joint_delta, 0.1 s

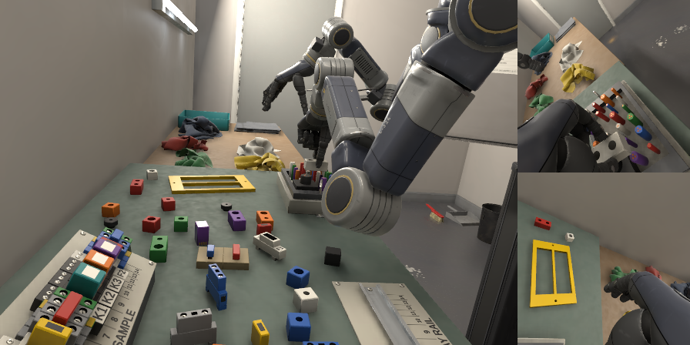R joints 59 59 -65 120 44 -97 38, 459 -229 1074, 0 0 -100, 100 0 0, 96, tips 15 -12 123, 21 106 124, 4 106 125, -13 107 122, -28 104 102. L joints -6 26 -47 108 26 -88 -4, 333 -114 970, 0 1 -100, -37 93 0, 11, tips 15 -29 124, 16 -66 125, 7 -44 63, -10 -40 57, -21 -40 52. Torso joints 649. Base. Camera 183 762 1179, 31 -91 -28, -94 -34 8

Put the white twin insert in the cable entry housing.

R500500500501500499501500 L444538503441481538556489t501482494i502517494m500499499r500500500l500499499 B500500500
